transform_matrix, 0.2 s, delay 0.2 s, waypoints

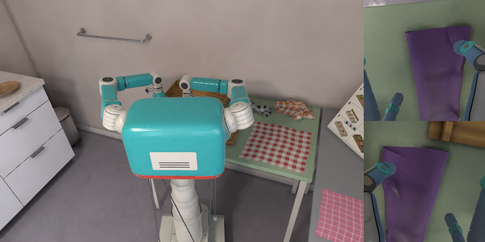R 450 -13 70, 0 -1 -100, -59 81 -1, 95, tips 0 -56 123, 96 0 109, 0 53 123, -97 0 108. L 509 171 72, -1 -1 -100, 93 37 -1, 98, tips 0 56 123, 96 0 108, 0 -55 123, -95 0 110. Base. Camera -897 -175 1095, 77 12 -62, 9 -99 -9
right matrix: -0.809 -0.588 -0.004 0.450 -0.588 0.809 -0.010 -0.013 0.009 -0.005 -1.000 0.070; gripper: 0.095; thumb: 0.000 -0.056 0.123; index: 0.096 0.000 0.109; middle: 0.000 0.053 0.123; ring: -0.097 0.000 0.108
left matrix: -0.365 0.931 -0.006 0.509 0.931 0.365 -0.007 0.171 -0.004 -0.008 -1.000 0.072; gripper: 0.098; thumb: 0.000 0.056 0.123; index: 0.096 0.000 0.108; middle: 0.000 -0.055 0.123; ring: -0.095 0.000 0.110
base: 0.000 0.000 0.000

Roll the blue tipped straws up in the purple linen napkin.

right matrix: -0.673 -0.740 -0.005 0.449 -0.740 0.673 -0.010 -0.013 0.011 -0.003 -1.000 0.069; gripper: 0.069; thumb: 0.000 -0.045 0.123; index: 0.097 0.000 0.109; middle: 0.000 0.037 0.123; ring: -0.096 0.000 0.109
left matrix: -0.284 0.959 -0.009 0.506 0.959 0.284 -0.006 0.168 -0.004 -0.010 -1.000 0.067; gripper: 0.071; thumb: 0.000 0.046 0.123; index: 0.097 0.000 0.108; middle: 0.000 -0.036 0.123; ring: -0.096 0.000 0.109
